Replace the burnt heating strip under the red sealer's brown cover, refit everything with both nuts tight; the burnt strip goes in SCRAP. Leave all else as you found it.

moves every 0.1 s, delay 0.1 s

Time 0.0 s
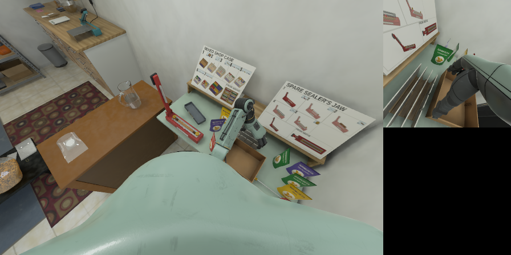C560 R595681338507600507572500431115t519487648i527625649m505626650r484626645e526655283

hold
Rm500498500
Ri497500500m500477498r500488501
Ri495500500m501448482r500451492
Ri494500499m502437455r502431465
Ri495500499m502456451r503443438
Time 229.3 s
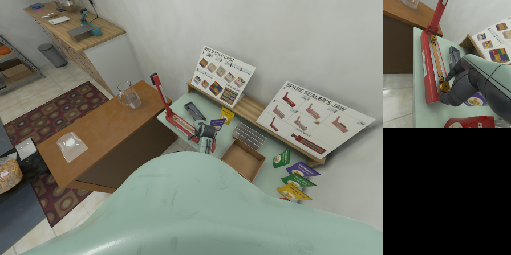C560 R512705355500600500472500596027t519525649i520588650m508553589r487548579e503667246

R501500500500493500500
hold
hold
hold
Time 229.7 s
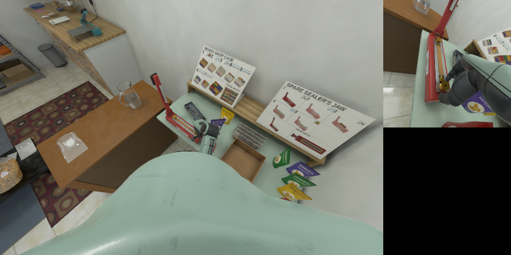C560 R512705355500600500466500594027t519525649i520588650m508553589r487548579e503667248

Rt500502500i500497500
Rt500504500i500494500
R500501500t500504500
Rt500504500i501494500
R500500500t500504500i501494500
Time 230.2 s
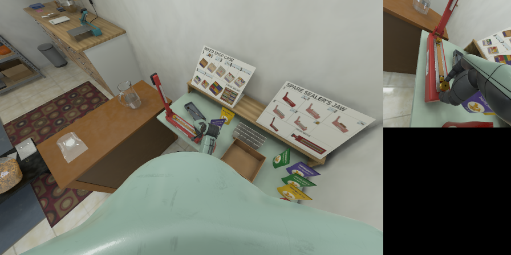C560 R512705355500600500466500594020t520528649i520582650m508553589r487548579e503667248

Rt500504500i501494500
Rt500505500i501494500
Rt500505500i500499500
Rt500505500
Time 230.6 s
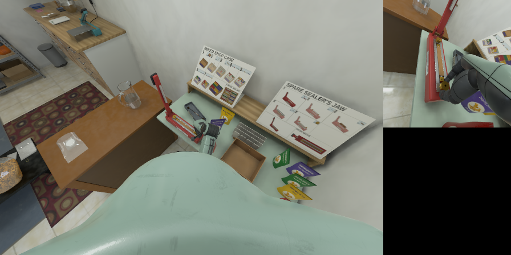C560 R512705355500600500466500594013t520533649i521578651m508553589r487548579e503667248

Rt500503499i500493498
Rt501509497i502486496m500500497r500501498
Rt501514495i503480494m500500496r500500496
Rt501515495m500500496
Rt501515496m500500496r500500497
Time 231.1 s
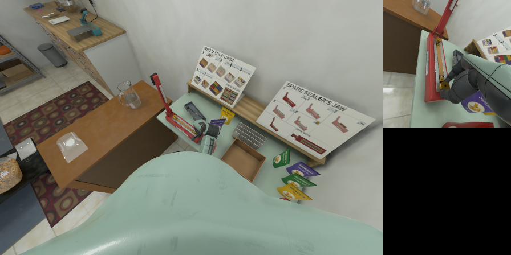C560 R512705355500600500466500594010t519535648i521576650m508553586r487548576e503667247

Rm500500496r500500497
Rm500500496r500500497
Rt502515496m500500496r500501497
Rm500500496r500501497
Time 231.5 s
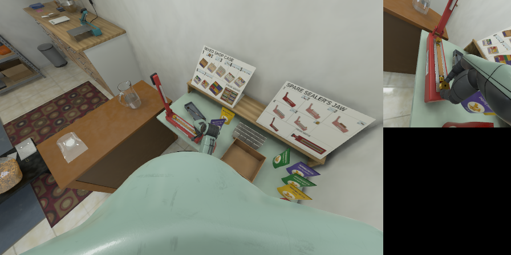C560 R512705355500600500467500594010t519535648i521576650m508553581r487548572e503667248

hold
Rm500501497r500501497
hold
R500500499500501500500
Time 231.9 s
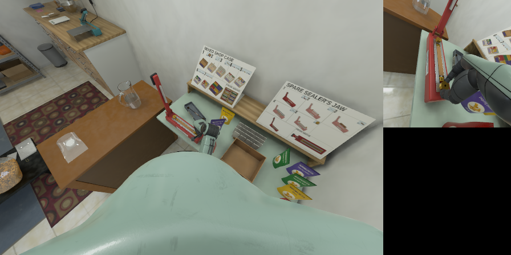C560 R512705355500600500467500594011t519535648i521576650m509554576r487550569e503667248

R500499499500507500500r500502499
R499499499500514500500
R499499499500517500500
R500499499500517500500
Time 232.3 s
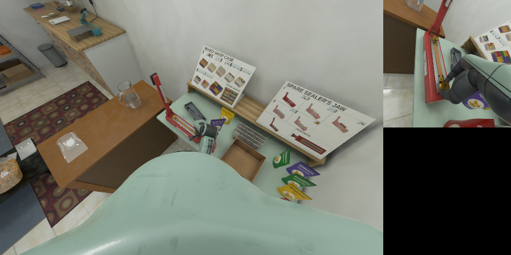C560 R512705355500600500480500598011t518535648i521576650m509554576r487552567e502667244

R500500499500517500500
R500499499500517500500
R500499499500517500500
R499500500500517500500
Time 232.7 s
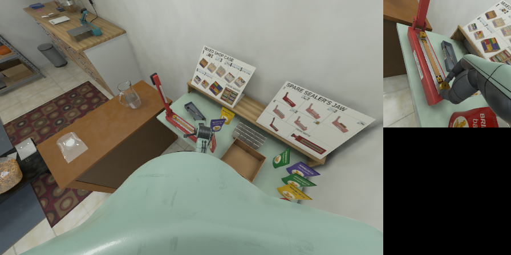C560 R512705355500600500506500600011t518535648i521576650m509554576r487552567e501667241

R499499500500517499500
R500499499500517499500
R500500499500517500500
R499499500500517500500
